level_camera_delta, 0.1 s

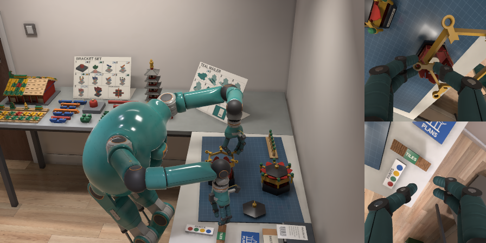R 107 1092 1148, 0 100 0, 44 0 -90, 26, tips 0 -22 146, 12 21 147, -12 21 147. L 203 1061 1550, 1 100 0, -90 0 -44, 22, tips 0 20 145, 12 -19 146, -12 -20 146. Base. Camera 2008, -2 50 87, 100 3 0

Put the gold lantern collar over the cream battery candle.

R500500500500500500501t500500500i500500500m500501500 L507515547501500500485t500489496i500509497m500508498 B500500500
